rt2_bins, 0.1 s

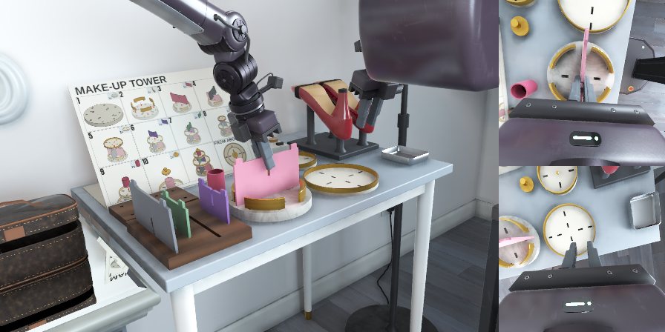R 386 -157 152, 34 -3 -94, -9 -100 0, 20. L 423 91 97, 3 -32 -95, -100 -9 0, 5. Base. Camera -330 567 389, 82 -47 -32, -51 -86 -6

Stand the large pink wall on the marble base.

0 128 128 128 128 128 128 209 128 128 127 128 128 128 191 128 128 128
